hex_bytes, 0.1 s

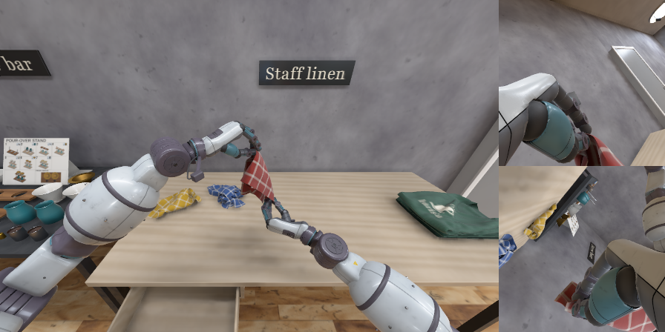R 92 449 518, -18 -20 96, -98 1 -18, 0, tips 22 48 154, 30 65 155, 11 65 155. L 13 215 508, 66 58 47, -47 81 -34, 0, tips 22 -52 151, 31 -69 155, 5 -64 153. Base. Head 0 29. Camera 1474, 0 48 88, 100 0 0

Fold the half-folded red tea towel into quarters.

800800800800800800FFF800800800800800800800800800800800800800800800FFF800800800800800800800800800800800800800800
